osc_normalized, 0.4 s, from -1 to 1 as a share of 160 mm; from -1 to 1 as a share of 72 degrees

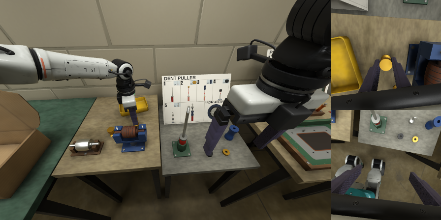R 280 -200 214, 0 0 -100, 0 -100 0, 128. L 553 96 49, 0 0 -100, -99 -17 0, 31. Base. Camera 153 -10 475, 73 -9 -68, -12 -99 0

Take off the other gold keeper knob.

[0.000, 0.000, 0.000, 0.000, 0.000, 0.000, -1.00, 0.000, 0.003, -0.080, 0.000, 0.001, 0.008, 0.72, 0.000, 0.000, 0.000]
